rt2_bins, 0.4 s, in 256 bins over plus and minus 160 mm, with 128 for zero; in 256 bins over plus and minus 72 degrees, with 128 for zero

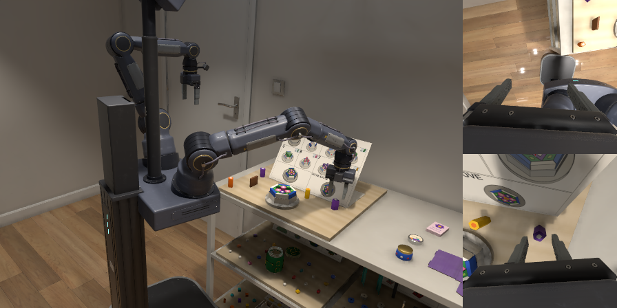R 635 -355 88, 0 1 -100, 48 -88 0, 46. L 270 267 400, 0 0 -100, 0 -100 0, 110. Base. Camera -514 -1208 776, 53 76 -36, 83 -56 4

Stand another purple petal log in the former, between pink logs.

0 128 128 115 127 128 128 149 128 128 128 128 128 128 0 128 128 128
